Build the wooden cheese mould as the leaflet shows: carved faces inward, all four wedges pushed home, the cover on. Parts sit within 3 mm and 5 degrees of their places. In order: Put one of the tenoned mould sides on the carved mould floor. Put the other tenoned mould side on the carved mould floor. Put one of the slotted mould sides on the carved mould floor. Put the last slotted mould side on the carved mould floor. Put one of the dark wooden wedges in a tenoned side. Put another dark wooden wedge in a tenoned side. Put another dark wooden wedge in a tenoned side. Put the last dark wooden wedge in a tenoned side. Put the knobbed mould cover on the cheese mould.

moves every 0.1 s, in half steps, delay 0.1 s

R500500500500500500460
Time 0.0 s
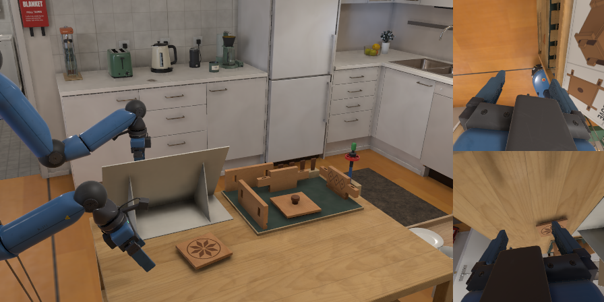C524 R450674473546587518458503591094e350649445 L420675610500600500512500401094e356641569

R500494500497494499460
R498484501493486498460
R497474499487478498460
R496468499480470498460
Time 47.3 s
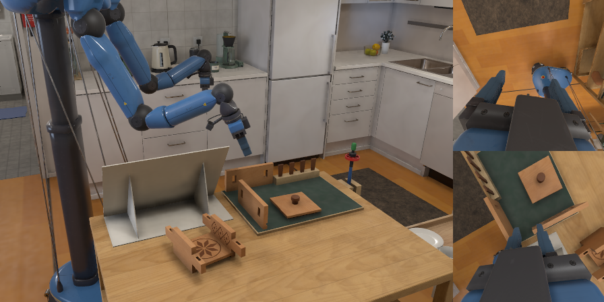C524 R521651597539592503512498401034e425623609 L473659783500600500507500400094e407625744

R495546596503468495500
R494548586503474495500
R495544569505480496500
R494540552504486499500
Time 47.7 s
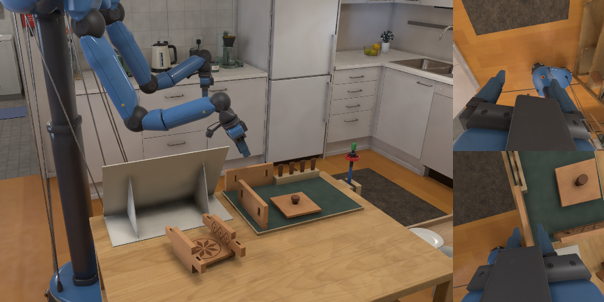C524 R520662618541590514534499406034e419626615 L472659783500600500507500400094e407625744

R497534530
R499528515
R497514505502500499500
hold
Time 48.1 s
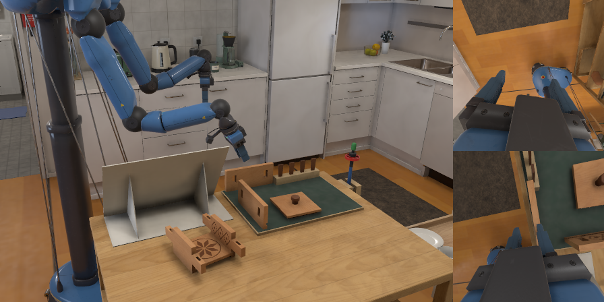C524 R519669624540590517538500407034e417627617 L473659783500600500507500400094e407625744

R499498498
hold
R501500497
R508506493
R517514486
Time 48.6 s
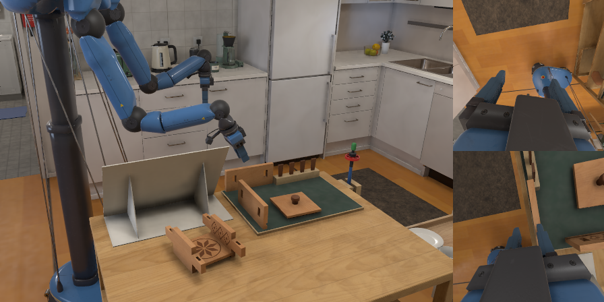C524 R519669624540590517538501407034e416627617 L472659783500600500507500400094e407625744

R522520483
R522524484
R518528492
R510532499
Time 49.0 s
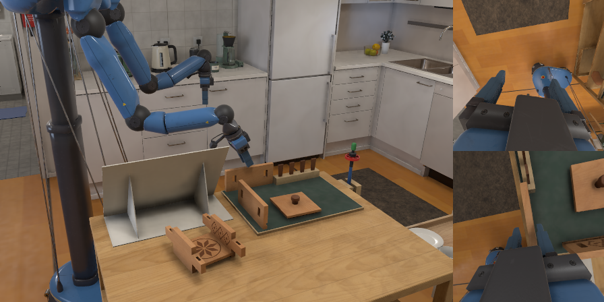C524 R524674621540590517538501407034e420625616 L473659783500600500507500400094e407625744

R507528502
R506520504
R503510503
R500504500
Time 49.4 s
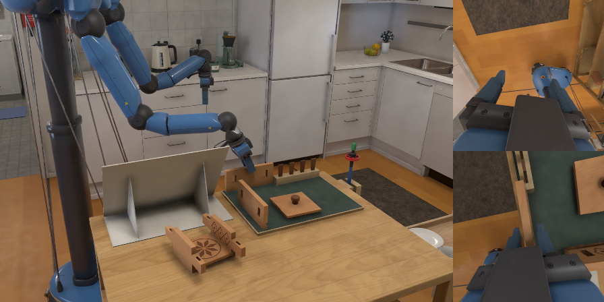C524 R526680621540590517538501408034e423624616 L473659783500600500507500400094e407625744

hold
hold
R498498501500500500466
hold
R500500500
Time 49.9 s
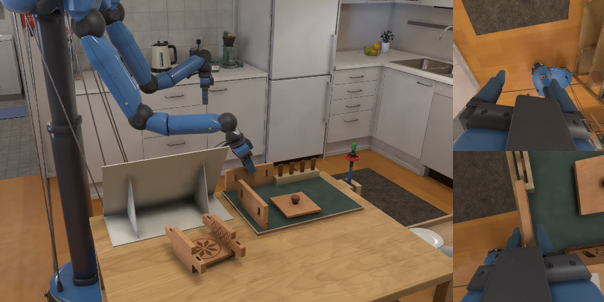C524 R526680621540590517538501407034e423624616 L473659783500600500507500400094e407625744

hold
hold
hold
hold
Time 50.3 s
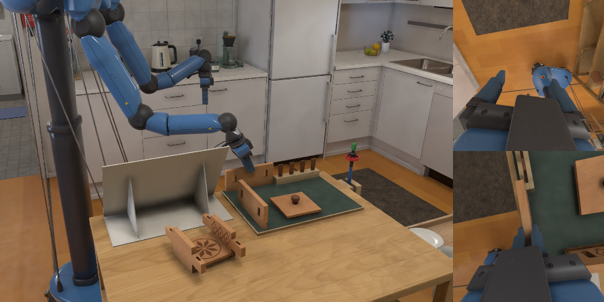C524 R526681621540590517538501407015e423624616 L473659783500600500507500400094e407625744

hold
R500480500
R499456496
R499432484
R502416466
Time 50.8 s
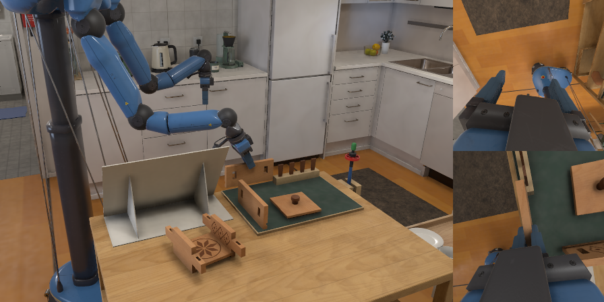C524 R526674620540590517538501407015e422624616 L473659783500600500507500400094e407625744

R513410441499504498500
R527412420497508499500
R540422407496510501500
R548434401496514501500
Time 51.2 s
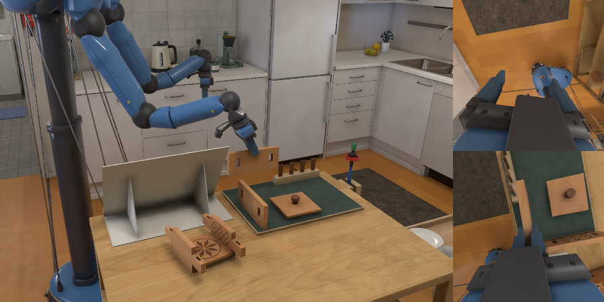C524 R530655606541590514534499406015e427622611 L472659783500600500507500400094e407625744

R546446393497516499500
R535454388497516499500
R509462384497516499500
R481472380497516499500
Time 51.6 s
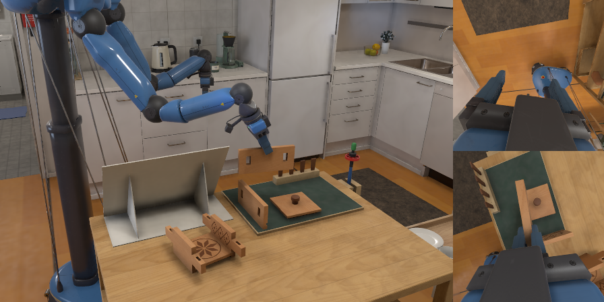C524 R539644582542590508523498403015e439612602 L473659783500600500507500400094e407625744

R458484383502516499500
R443492388504514499500
R437498401504510499500
R437502413503508501500
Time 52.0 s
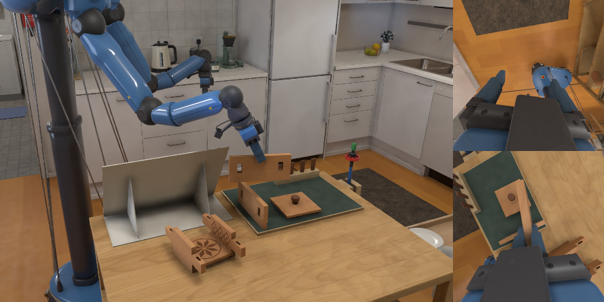C524 R529641556544590505512499401015e437611591 L473659783500600500507500400094e407625744

R444502430501506502500
R453502444500504500500
R464500461
R475500474
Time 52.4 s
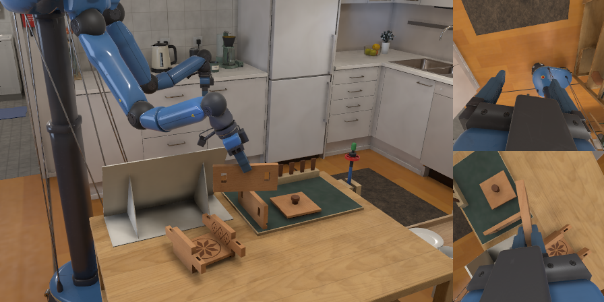C524 R518642541544590504508500400015e431612584 L473659783500600500507500400094e407625744

R487500485
hold
hold
hold
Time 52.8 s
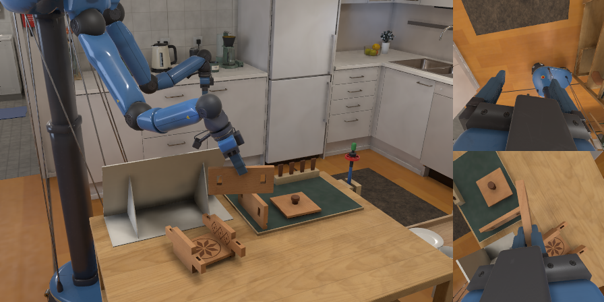C524 R515642539544590504508500400015e429613583 L473659783500600500507500400094e407625744

B498499500
B491497500
B481494501
B471491501
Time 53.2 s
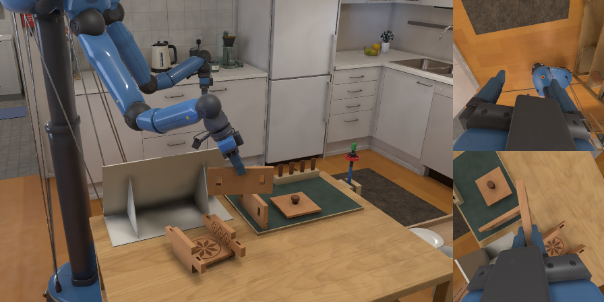C524 R514643538543590504508500400015e427613582 L471659782500600500507500400094e406625744

B462487501
B455485502
B449483503
B444481502
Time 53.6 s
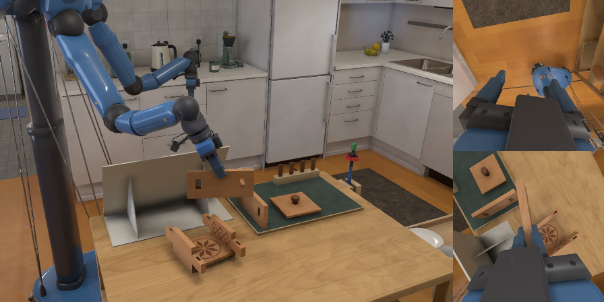C524 R496642531544590504509500400015e412613576 L452659775500600500508500400094e390625737

B441480502
B439480502
B439480503
B441480503
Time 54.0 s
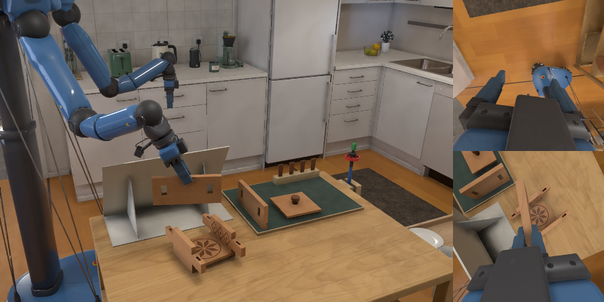C524 R471642521543590504510500400015e388613566 L426659765500600500509500400094e364625727

B445482502
B449484501
B456485502
B464487502
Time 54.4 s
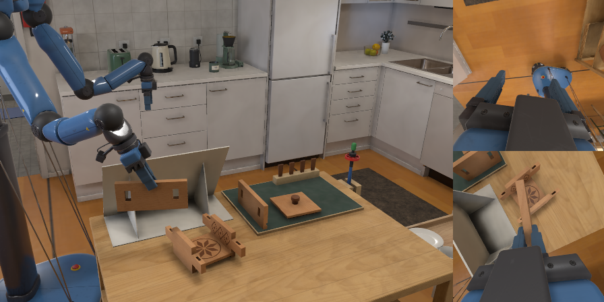C524 R448642512544590505510500401015e364613556 L401658755500600500509500400094e339625717

B472491501
B481494500
B491497500
B498497502
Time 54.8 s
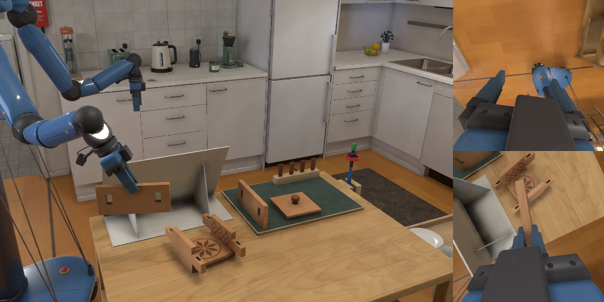C524 R438642507544590505510500401015e352613551 L390658751501600500510500400094e326625711

B499494504
B499488507
B498482511
B497476515
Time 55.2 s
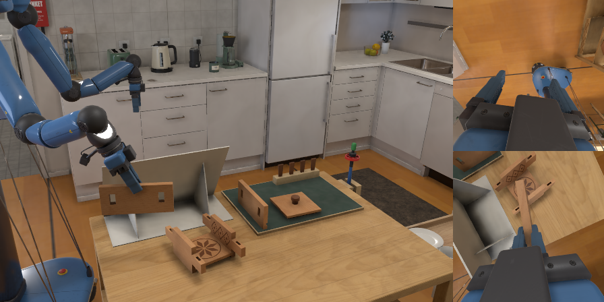C524 R441642508543590505512500401015e352613548 L389659750500600500511500401094e325625709

B496470517
B496465520
B496462523
B496458526
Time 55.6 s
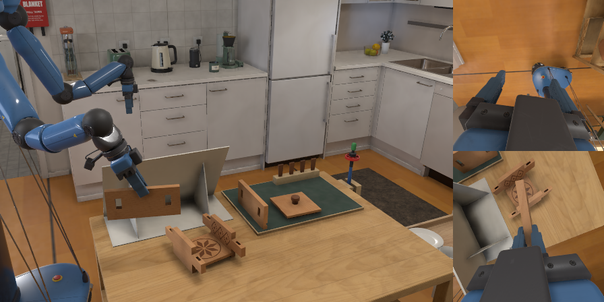C524 R447642502543590508518500402015e357613539 L381658741500600500517500401094e321625698

B495454528
B495451529
B495449530
B495447532
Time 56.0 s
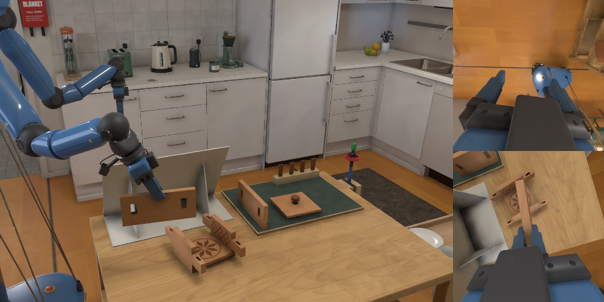C524 R459642497542590512526500404015e365613526 L372659729500600500526500403094e315625681

B494445533
B494445533
B495446533
B495447532
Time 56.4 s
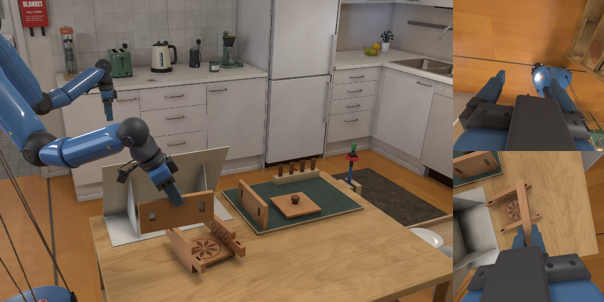C524 R473642491541590516536500407015e376613511 L362658713500600500535500406094e311625660

B494448531
B495450530
B495452529
B495456527
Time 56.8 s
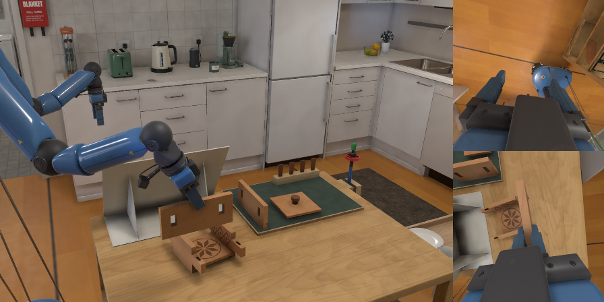C524 R486642487539590520545500411015e388613498 L355658697500600500544500410094e309625640

B495460524
B496464521
B497469519
B497474516
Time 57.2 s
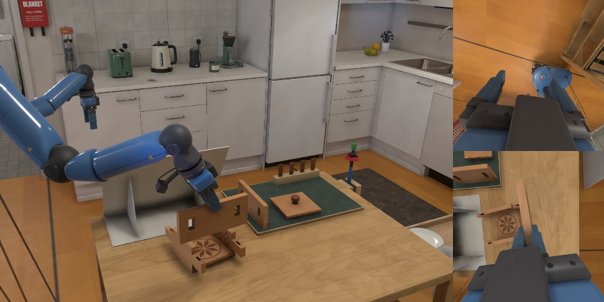C524 R497642485537590523551500414015e398613488 L351658685500600500551500414094e309625624

B497479512
B498485509
B499491506
hold
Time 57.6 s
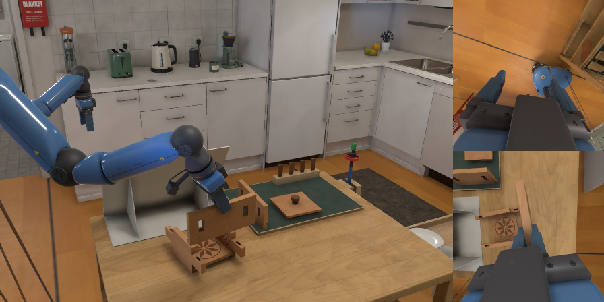C524 R502642484537590524554500416015e404613483 L349658679500600500554500416094e309625615

hold
hold
hold
hold
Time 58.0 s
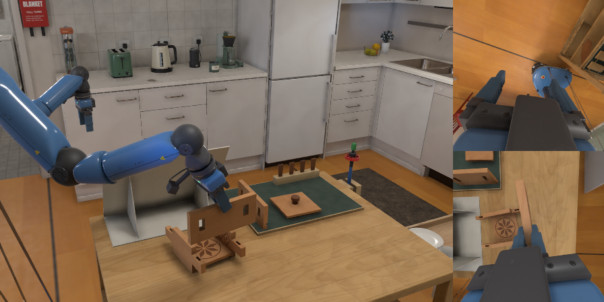C524 R502642485537590524555500416015e405613483 L348659679500600500554500416094e309625614

hold
R504514494
R510532491
R517554486497500499500
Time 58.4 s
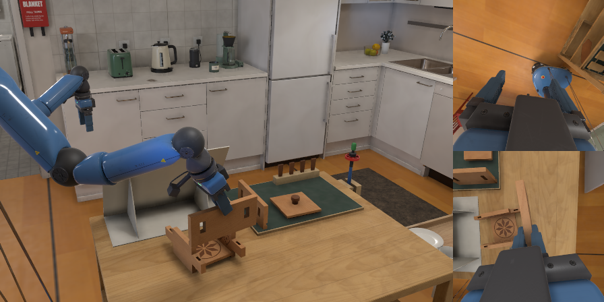C524 R503645484536590524555500416015e405613482 L348658679500600500554500416094e309625614

R520574485493500498500
R517594488497500499500
R512602498502498499500
R502590514504498501500
